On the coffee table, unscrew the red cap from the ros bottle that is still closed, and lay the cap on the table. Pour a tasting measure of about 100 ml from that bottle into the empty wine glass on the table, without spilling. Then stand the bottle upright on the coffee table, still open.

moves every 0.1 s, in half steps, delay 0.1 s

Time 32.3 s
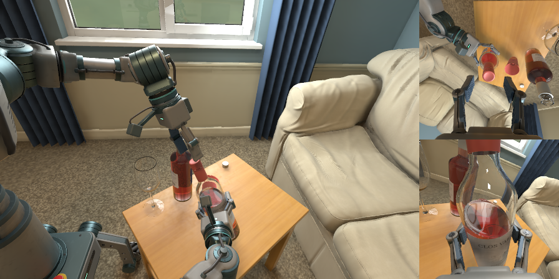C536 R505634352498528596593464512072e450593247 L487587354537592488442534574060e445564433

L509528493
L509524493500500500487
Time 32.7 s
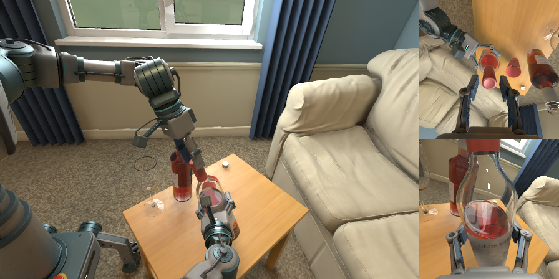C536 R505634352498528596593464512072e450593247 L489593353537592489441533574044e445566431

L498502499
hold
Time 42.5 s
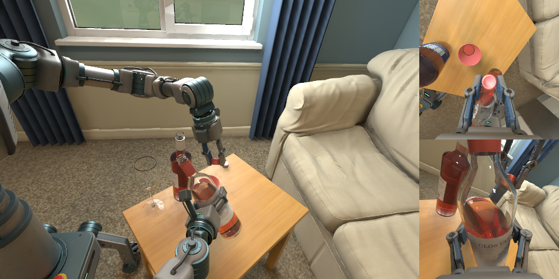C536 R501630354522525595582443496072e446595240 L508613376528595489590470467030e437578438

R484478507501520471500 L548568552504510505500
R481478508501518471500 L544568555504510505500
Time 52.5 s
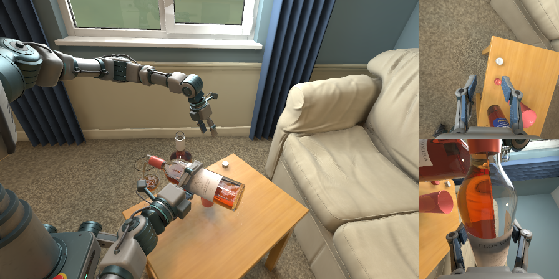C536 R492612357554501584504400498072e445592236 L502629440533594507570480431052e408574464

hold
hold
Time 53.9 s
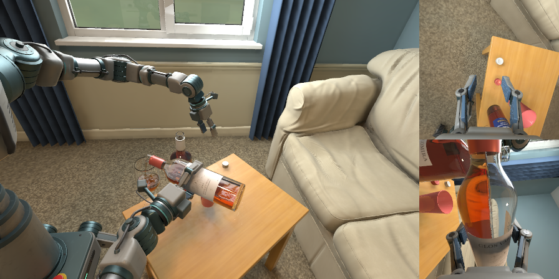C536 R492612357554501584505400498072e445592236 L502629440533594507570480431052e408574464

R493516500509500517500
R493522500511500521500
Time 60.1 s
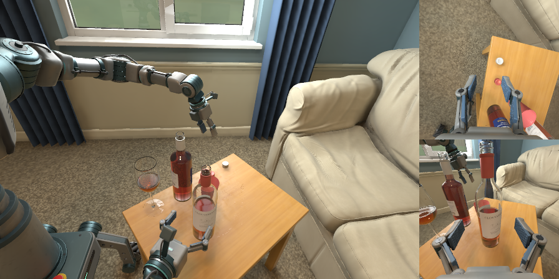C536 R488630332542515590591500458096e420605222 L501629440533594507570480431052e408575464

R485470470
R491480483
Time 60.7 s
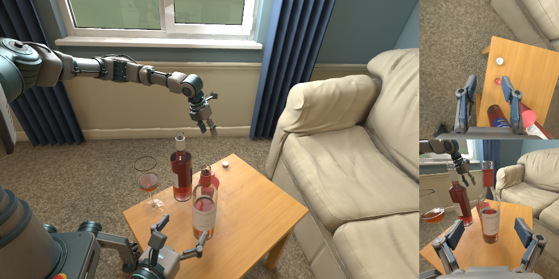C536 R486625327541514590591500458096e417599215 L501629440533594507570480431052e408575464

hold
hold
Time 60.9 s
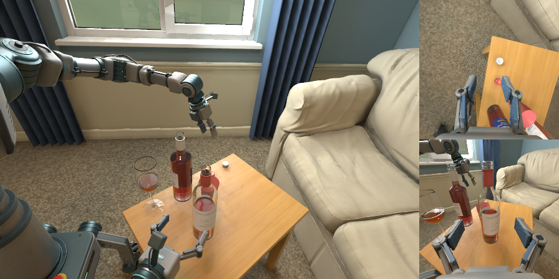C536 R486625327541514590591500458096e417599215 L501629440533594507570480431052e408575464

R500498500
hold
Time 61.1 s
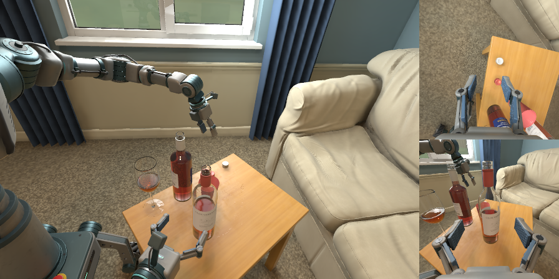C536 R486625327541514590591500458096e417599215 L501629440533594507570480431052e408575464

R498498499
hold
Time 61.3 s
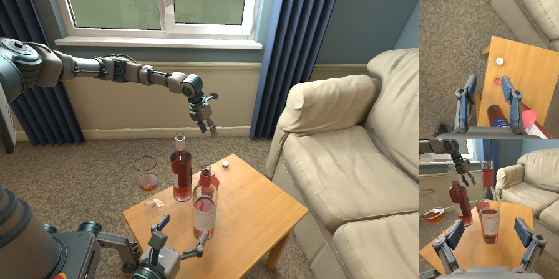C536 R486625327541514590591500458096e417599215 L501629440533594507570480431052e408575464

hold
hold
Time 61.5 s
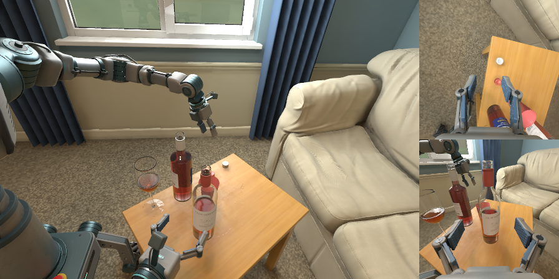C536 R486625327541514590591500458096e417599215 L501629440533594507570480431052e408575464

hold
hold
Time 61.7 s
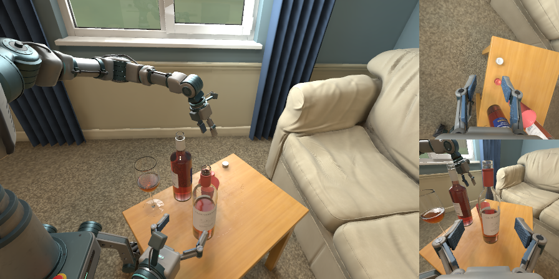C536 R486625327541514590591500458096e417599215 L501629440533594507570480431052e408575464

hold
hold
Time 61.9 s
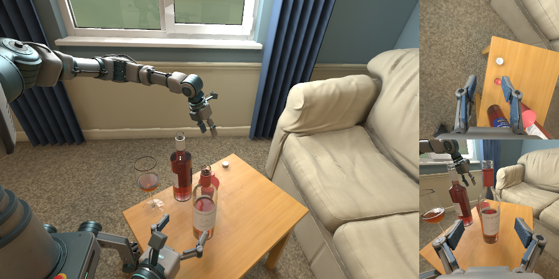C536 R486625327541514590591500458096e417599215 L501629440533594507570480431052e408575464

hold
hold
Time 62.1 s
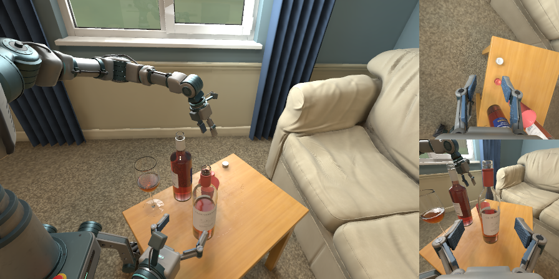C536 R486625327541514590591500458096e417599215 L501629440533594507570480431052e408575464

hold
hold
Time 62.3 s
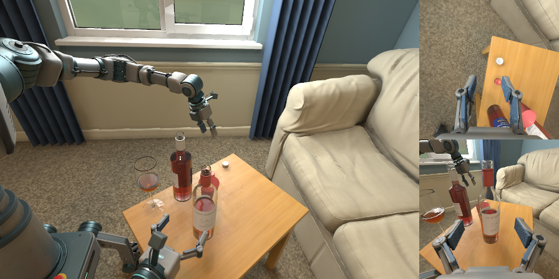C536 R486625327541514590591500458096e417599215 L501629440533594507570480431052e408575464

hold
hold
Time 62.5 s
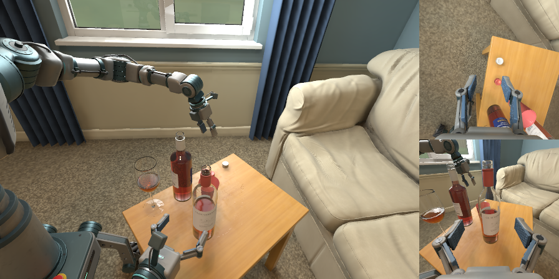C536 R486625327541514590591500458096e417599215 L501629440533594507570480431052e408575464

hold
hold
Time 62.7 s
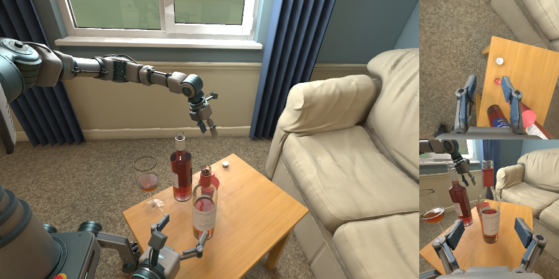C536 R486625327541514590591500458096e417599215 L501629440533594507570480431052e408575464

done
